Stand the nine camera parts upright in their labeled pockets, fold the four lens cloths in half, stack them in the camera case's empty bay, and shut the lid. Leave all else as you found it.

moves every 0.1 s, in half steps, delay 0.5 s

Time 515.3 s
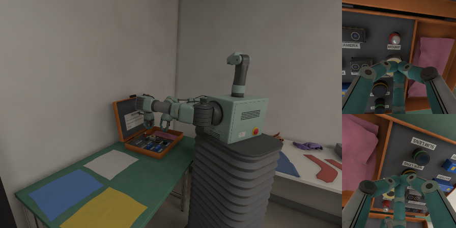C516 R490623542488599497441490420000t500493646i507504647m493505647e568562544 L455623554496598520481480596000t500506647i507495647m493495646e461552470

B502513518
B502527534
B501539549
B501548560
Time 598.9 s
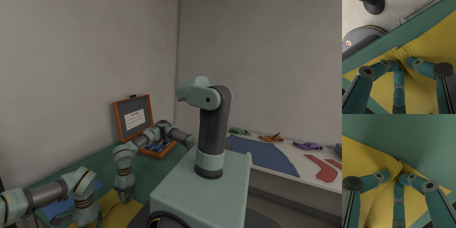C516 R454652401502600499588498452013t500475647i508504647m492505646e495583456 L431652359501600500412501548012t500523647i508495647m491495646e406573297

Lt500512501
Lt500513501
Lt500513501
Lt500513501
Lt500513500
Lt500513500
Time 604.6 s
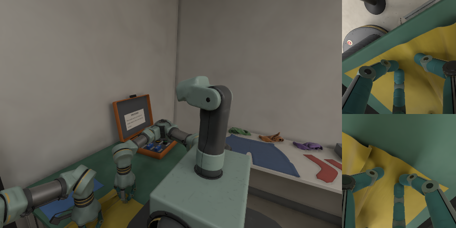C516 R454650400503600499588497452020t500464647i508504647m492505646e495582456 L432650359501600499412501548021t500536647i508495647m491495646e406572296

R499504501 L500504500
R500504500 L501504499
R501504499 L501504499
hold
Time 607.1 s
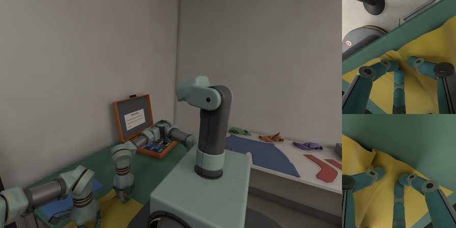C516 R452652401502600499588497452020t500465646i508504647m492505646e495583456 L430652360501600499412501548013t500525648i508495647m491495646e406573297

hold
hold
hold
hold
R507498498 L506498497
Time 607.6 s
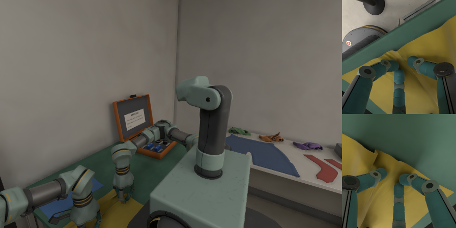C516 R452652401502600499588498452017t500470648i508504647m492505646e495583456 L430652360501600499412501548013t500525648i508495647m491495646e406573297

R507496498 L506494497
R507492498 L506490497
R504488498 L501488499
L501490499
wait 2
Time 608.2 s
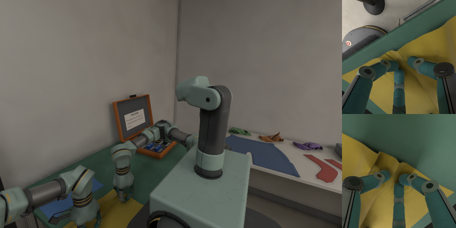C516 R452652401502600499588497452013t500476647i508504647m492505646e495583456 L430652360501600499412501548013t500524648i508495647m491495646e406573297

hold
hold
Lt500507499
Lt500506499
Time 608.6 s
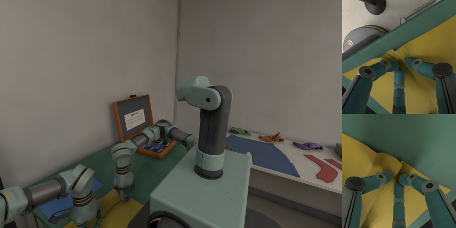C516 R453650401503600498588496452011t500479647i508504647m492505646e495582456 L430650360502600499412502548011t500521647i508495647m491495646e406572297

Lt500507499
Lt500509500
Lt500510500
Lt500509500
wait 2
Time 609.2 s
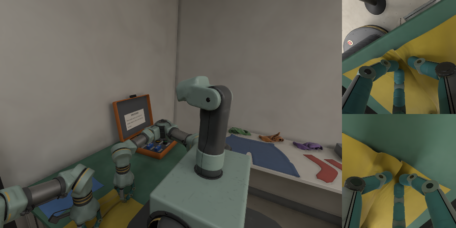C516 R453650401503600498588496452011t500479647i508504647m492505646e495582456 L430650360502600499412502548014t500526646i508495647m491495646e406572297

hold
Rt500491500
hold
Rt500491500
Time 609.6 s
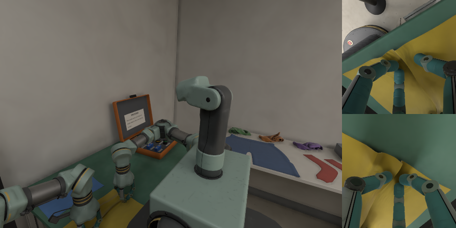C516 R453650401503600498588496452011t500479647i508504647m492505646e495582456 L430650360502600499412502548021t500537646i508495647m491495646e406572297

Rt500490500
Rt500491500
hold
Rt500497500
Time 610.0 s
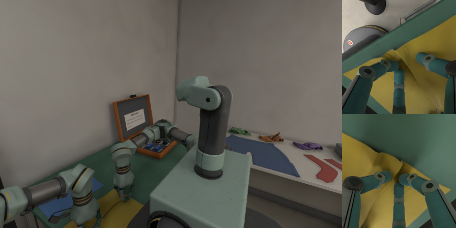C516 R453650401503600498588496452014t500474647i508504647m492505646e495582456 L430650360502600499412502548023t500539646i508495647m491495646e406572297

hold
hold
hold
L504500498
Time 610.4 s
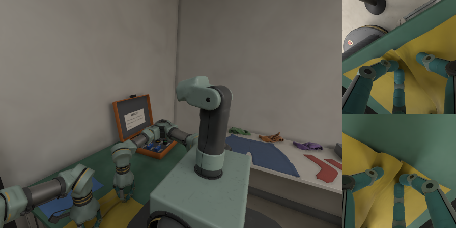C516 R453650401503600498588496452022t500462647i508504647m492505646e495582456 L430650360502600499412502548023t500539646i508495647m491495646e406572297

R503500497501500501500
R503502497 L506502497501500501500
R503504497 L506504497
R503506500 L504506498
R503506500 L504506498
L501504499
R501502499 L501502499
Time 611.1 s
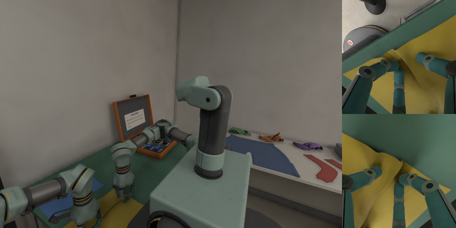C516 R453650401503600499588497452023t500461647i508504647m492505646e495582456 L430650360502600499412502548023t500539646i508495647m491495646e406572297

hold
hold
L501500499
Lt500492500
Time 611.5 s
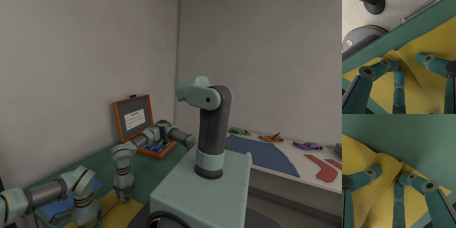C516 R453652401502600499588497452023t500461647i508504647m492505646e495583456 L431652360501600499412502548023t500539646i508495647m491495646e406573297

Lt500494502
Lt500494502
R503502500 Lt500492501
Lt500490499
Lt500489499
Lt500489498
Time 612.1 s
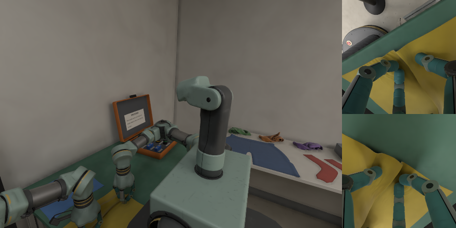C516 R453652401502600499588498452023t500461647i508504647m492505646e495583456 L431652360501600499412501548020t500536646i508495647m491495646e406573297

hold
hold
hold
hold
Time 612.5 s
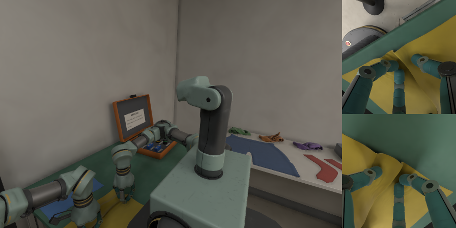C516 R453652401502600499588498452023t500461646i508505647m492505646e495583456 L430652360501600500412500548017t500530648i508495647m491495646e406573297

Rt500509501
Rt500508501
Rt500509501
Rt500511499
Rt500512499
Rt500513498
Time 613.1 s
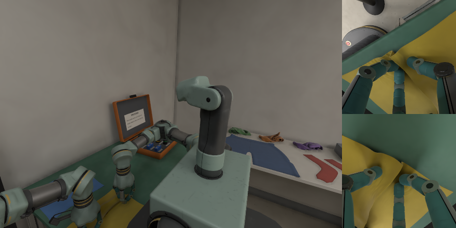C516 R453652401502600499588498452023t500461646i508505647m492505646e495583456 L430652360501600500412501548012t500523647i508495647m491495646e406573297

Rt500511498
hold
hold
hold
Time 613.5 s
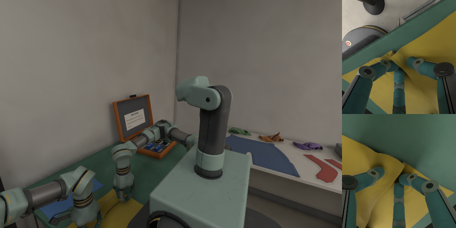C516 R452651401501600499588499452020t500465648i508504647m492505646e495583456 L430652360501600500412501548012t500523647i508495647m491495646e406573297

R506502497
Rt500502499i497498499m502499500 Lt500496500i498501500m502501500
R506502497500500500500i495497499m504498500 L506502497500500500500t500494500i496503500m504502500
R506502497501500501500i495497500 Lt500499499i495503500m504502500
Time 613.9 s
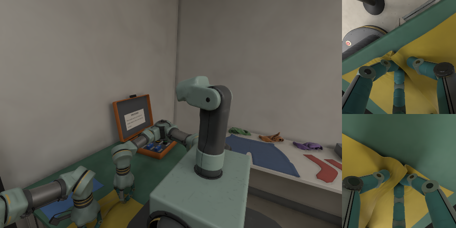C516 R452652401501600499588498452013t500475647i508504647m492505646e495583456 L430652360501600500412501548012t500523647i508495647m491495646e406573297

Rt500501500i495498500m505497500 L506502497500500500500i495503500m505502500
R503502500i495498500m506497500 L504502498500500500500t500500499i494503499m506502499
R499502501m506498499 L499502501i494501499m506502499
R497504503500500500500t500505498i492497495m508497495 Lt500495499i492502496m507503496
Rt500503500i495499498m506498498 L496504504t500498500i496500498m505501498
R494504503t500505500 Lt500496500m506502498
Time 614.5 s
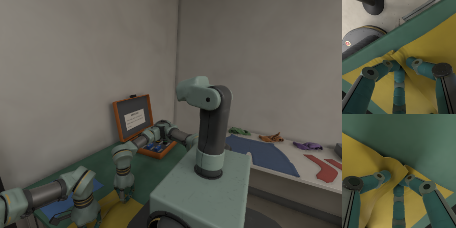C516 R453652401501600500588499452008t500476647i505502647m493503647e495583456 L431652360500600500412500548007t500522647i506498647m493497647e406573297

L496504504t500496501
R493504504t500505500 L494504503i496501498
Rt500505500 L494504503t500495500
R493506504t500505500 L494504503t500494500i496501498
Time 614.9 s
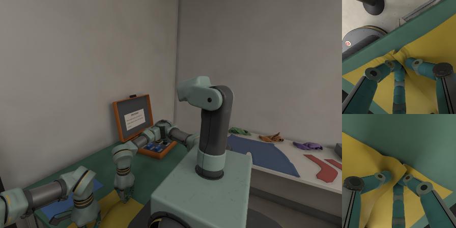C516 R453652401501600500588499452006t500479646i505501648m494502648e495583456 L431652359500600500412500548004t500519646i505499648m494498648e406573297

Rt500505500 L494504503t500494500
Rt500505500 Lt500493499
Rt500506500 Lt500495498i493504496m507506496
Rt500507499 Lt500490495i485510491m515511491
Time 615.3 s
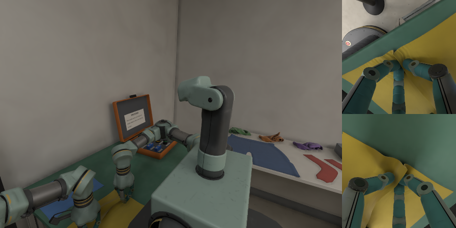C516 R452651401501600499588499452003t500484646i506502649m495504649e495583456 L430651360501600500412501548003t500515647i507497648m495497649e406573297

Rt500504498i492495496m507493496 Lt500484491i478514485m521515484
Rt500510494i484490490m515488490 Lt500482490i476515483m523516482
Rt500515491i477486484m522484484
Rt500518490i474484481m525482481
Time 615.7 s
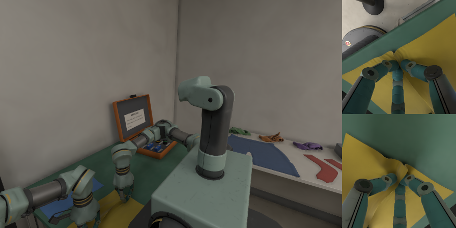C516 R452651401501600499588499452002t500488648i506504650m495506650e494583456 L430651360501600500412501548002t500512648i507495649m496495649e406573297

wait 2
R500502503 L500500500
R500496503 L500494500
R499488501 L500486500
R500478500i475485481 L503476500
R501466496500498503500 L503466500
R503458494 L506458500
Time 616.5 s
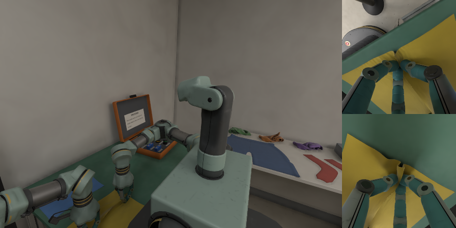C516 R452651401501600499588499452001t500490647i505504649m496506649e494583456 L430651360501600500412500548001t500511648i507495649m497496649e406573297

R501450496 L503452500
R499446499501500501500 L501446501
R497438500 L497438503
R497434500 L497432503
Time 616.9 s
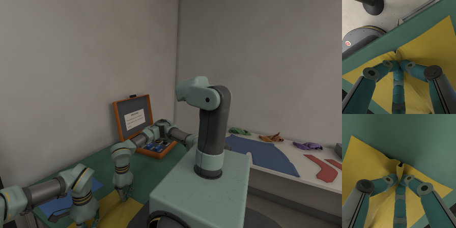C516 R451650402501600500588499452000t500489647i505504649m496506650e494582456 L429649361501600500412500548000t500511648i507496648m496497648e406572297

R497428500 L496428502
R497428500500502500500 L494428503
R496430502500504500500 L490430505500504500500
R494432500500508500500 L483432506499508501500t500483490
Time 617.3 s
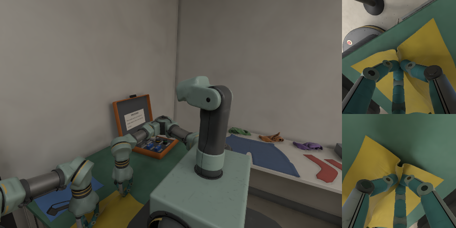C516 R451642401500600500588500453000t500489647i505504649m496506650e495577456 L429642361500600500412500548000t500511648i507496649m496497648e407567296

R492436500499512499500 L475436509499514501500
R490440499497516500500 L468440514499516501500
R487444499499520501500 L462444517499520501500
R487448499499522501500 L457448520499522501500
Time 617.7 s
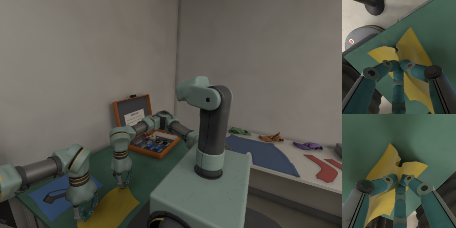C516 R450630402500600500588500452000t500489647i505504649m496506650e495570456 L428630362500600500412500548000t500511648i507496649m496497648e408560295

R486450498499524501500 L455450519497524503500
R484452496497524503500 L454450520497524503500
R481452496497526503500 L453454521497524503500
R480456495499526501500 L451456523500524503500
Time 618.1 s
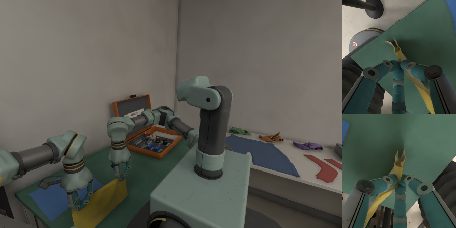C516 R448620402500600499584500446000t500489647i505504649m496506650e495563455 L424620363500600500416500554000t500512647i507497648m496497648e410553295

R479462494499526501500 L448462523500526503500
R476466494499526501500 L446464523500526503500
R471470492499526501500 L444470525497528503500
R470474494499526501500 L443474526497528503500
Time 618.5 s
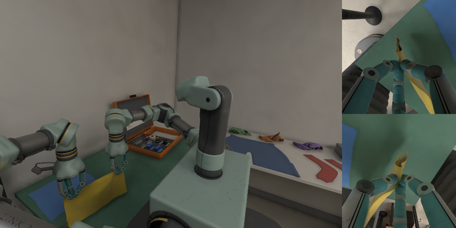C516 R445611402498600498576500435000t500489647i506504649m496506649e495559453 L416611367499600498424500565000t500512647i506497648m496497648e412547297

R467478494500526503500 L443478529499528504500
R464480494499528504500 L440480529500526503500
R464480491499528504500 L443480529500526503500
R464480491500528503500 L442480527500526503500
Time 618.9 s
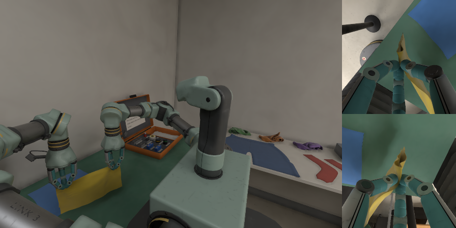C516 R441605401497600498565500424000t500489647i506504649m496506649e493555451 L406605371497600498435500576000t500512647i506497648m496497648e414543301

R464482491500526503500 L447482527500526503500
R467484491499524501500 L451484526500524503500
R471486492499520501500 L458486524500522503500
R474486492499518501500 L464486521500520503500
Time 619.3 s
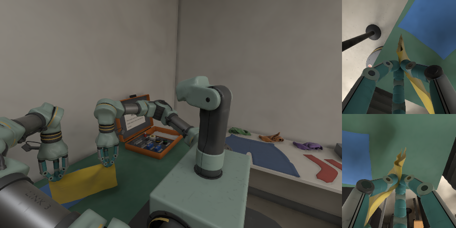C516 R435602400496600497552500415000t500489647i506504649m496506649e490553448 L396602376496600498448500585000t500512647i506497648m496497648e416542308

R479488494500516503500 L471488517500516503500
R481490494500512503500 L476490514499514501500
R486492495501510501500 L482492508499510501500
R490492496500508500500 L486492506500508503500
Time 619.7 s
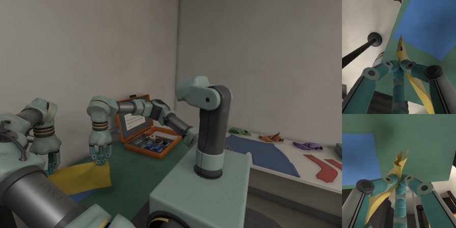C516 R429600399494600498540500408000t500489647i506503649m496506649e487552444 L388599381495600498459500591000t500512647i506497648m496497648e418542316

L494494503
hold
L504498498500500500500
hold
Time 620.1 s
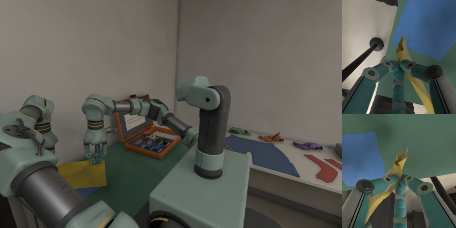C516 R425598398493600498531500405000t500489647i506503649m496506649e485551441 L382598384494600498469500595000t500512647i506497648m496497648e421544323

hold
hold
hold
hold
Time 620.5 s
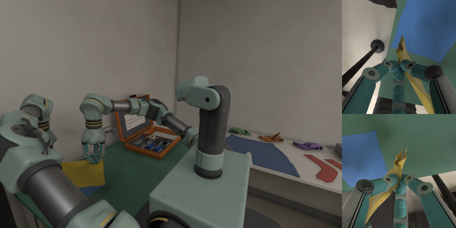C516 R424597398493600498528500404000t500489647i506503649m496506649e484551439 L379597385493600499472499596000t500512647i506497648m496497648e422544326

L504498496
hold
hold
L504498496
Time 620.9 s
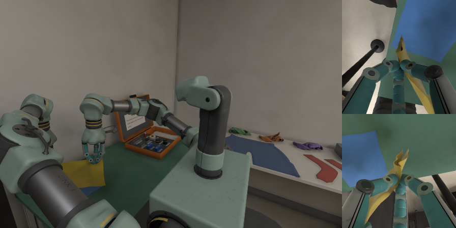C516 R424597398493600498528500404000t500489647i506503649m496506649e484551439 L380597385493600498472500596000t500512647i506497648m496497648e422544326

hold
hold
hold
hold
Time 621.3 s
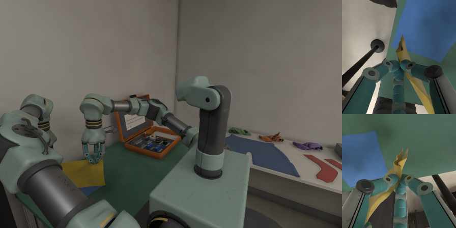C516 R424597398493600498528500404000t500489647i506503649m496506649e484551439 L380597385493600498472500596000t500512647i506497648m496497648e422544326

B501497499
B502490496
B503481491
B504471487
B505463483
B506455479
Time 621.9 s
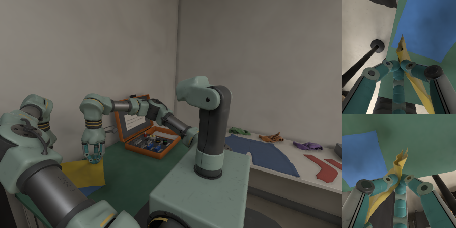C516 R424597398493600498528500404000t500489647i506503649m496506649e484551439 L380597385493600498472500596000t500512647i506497648m496497648e422544326

B506448475
B507442473
B508437471
B509433469
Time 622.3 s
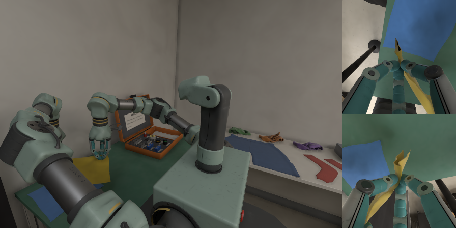C516 R428597409493600499525500403000t500489647i506503649m496506649e489551447 L384597397493600499475499597000t500512647i506497648m496497648e424544335

B509431468
B509430468
B508430468
B508431468
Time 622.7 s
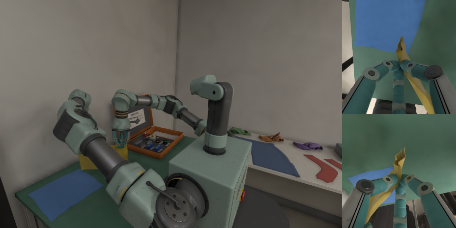C516 R443597437493600499518500402000t500489647i506503649m496506649e505551469 L398597429493600499482499598000t500512647i506497648m496497648e433544362

B508434469
B508437471
B507442473
B507449476
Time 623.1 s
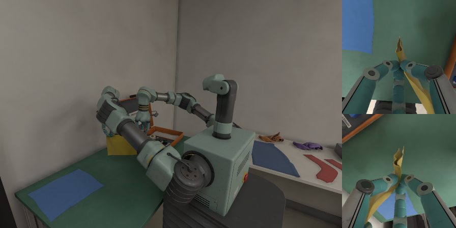C516 R461597468493600499510500400000t500489647i506503649m496506649e528551498 L416597463493600500490500600000t500512647i506497648m496497648e447544397

B506457480
B505464484
B504472487
B503481491
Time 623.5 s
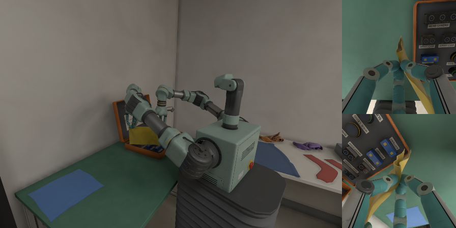C516 R485597499493600500501500400000t500489647i506503649m496506649e554551523 L440597499493600500499500600000t500512647i506497648m496497648e464544430

B501491495
B503494493
B509489480
B518478462
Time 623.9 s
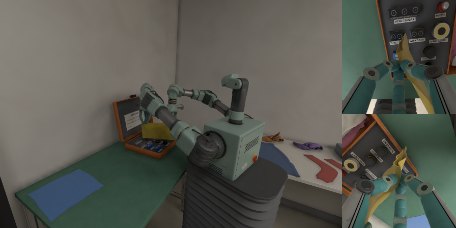C516 R504597521493600500495500400000t500489647i506503649m496506649e573551539 L459597524493600501506500600000t500512647i506497648m496497648e477544452

B524467446
B529460437
B530458433
B529460436
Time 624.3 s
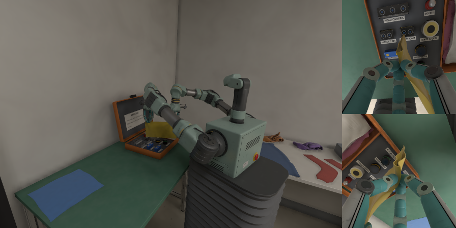C516 R509597526493600501492500400000t500489647i506503649m496506649e579551544 L463597529493600501508499600000t500512647i506497648m496497648e481544458

B524466446
B517476461
B509488478
hold
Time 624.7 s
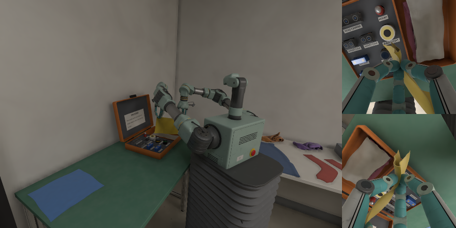C516 R530598555493600501476500403000t500489647i506503649m496506649e600551559 L486598566493600502523500597000t500512647i506497648m496497648e492545489

hold
hold
hold
hold
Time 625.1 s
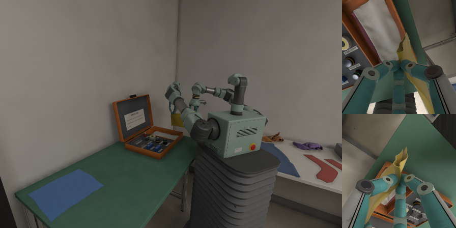C516 R554597577493600502463499407000t500489647i506503649m496506649e625550572 L511597594493600503537500593000t500512647i506497648m496497648e506544518

hold
hold
hold
hold
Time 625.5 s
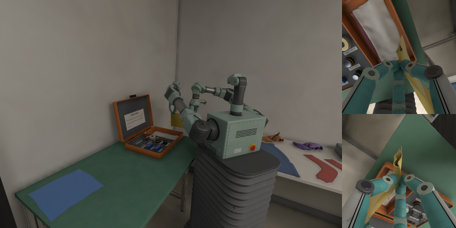C516 R553597575494600503463501407000t500489647i506503649m496506649e626550572 L510597592494600503537499593000t500512647i506497648m496497648e507544520

hold
hold
hold
hold
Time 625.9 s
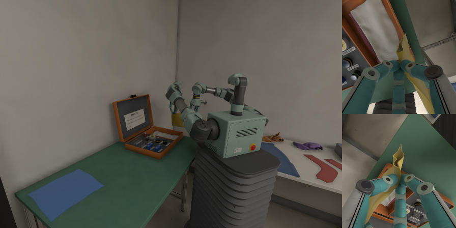C516 R554597577493600503463500407000t500489647i506503649m496506649e627551572 L512597594493600503537500593000t500512647i506497648m496497648e508544521

hold
hold
hold
hold
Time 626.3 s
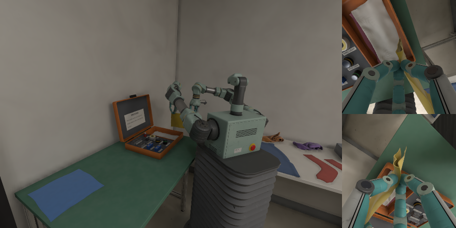C516 R553597576494600503463500407000t500489647i506503649m496506649e627551572 L511597593494600503537499593000t500512647i506497648m496497648e508544521

hold
hold
hold
hold
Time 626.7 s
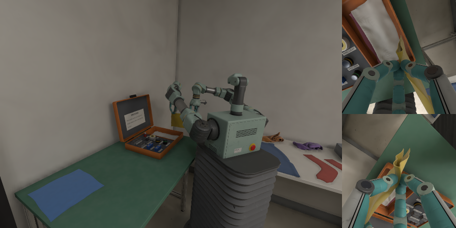C516 R553597576494600503463500407000t500489647i506503649m496506649e627551572 L511597593493600503537500593000t500512647i506497648m496497648e508544521

hold
hold
hold
hold
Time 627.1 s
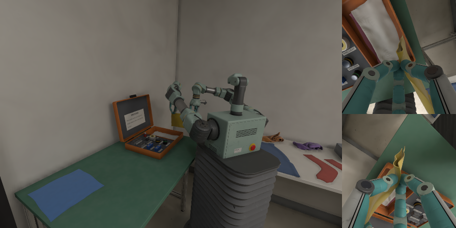C516 R554597577494600503463500407000t500489647i506503649m496506649e627551572 L511597594493600503537500593000t500512647i506497648m496497648e508544521

R496498499 L496498499
R490498502 L489500500503500500500
R480500504500502500500 L480502504506502500500
R473502508499502501500 L473502505508502500500
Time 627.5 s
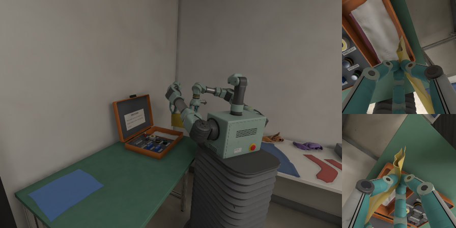C516 R553597576494600503463500407000t500489647i506503649m496506649e627551572 L511597593494600503537500593000t500512647i506497648m496497648e508544521

R464504510500502503500 L465504511511502500500
R455504513500502503500 L459506514511502500500
R447504516500504503500 L450508519514504500500
R441506519500504503500 L443508520514504500500
R437506521499506504500 L437508521517504499500
